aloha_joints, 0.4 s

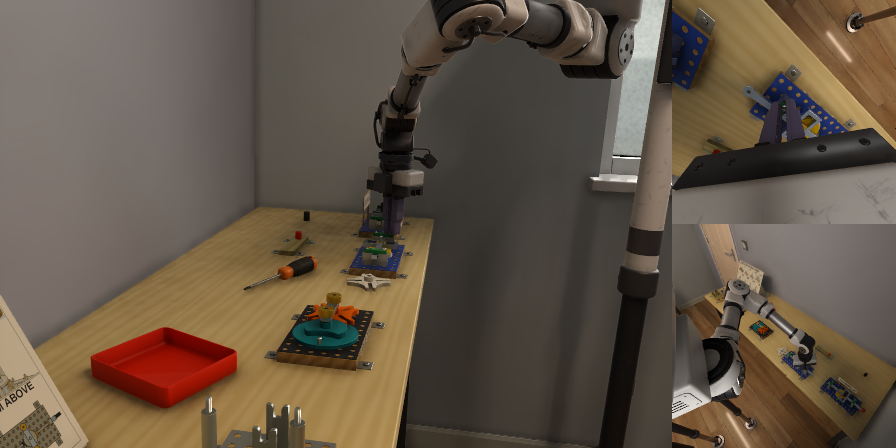R joints -72 100 120 130 102 61 51, 574 82 57, 0 0 -100, -94 34 0, 8. Torso joints 621. Base. Camera 108 1233 350, 45 -87 -23, -89 -46 3
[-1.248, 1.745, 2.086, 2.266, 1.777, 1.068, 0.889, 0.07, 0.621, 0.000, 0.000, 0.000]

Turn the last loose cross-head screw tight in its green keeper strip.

[-1.197, 1.820, 2.139, 2.260, 1.745, 0.982, 1.797, 0.00, 0.621, 0.000, 0.000, 0.000]
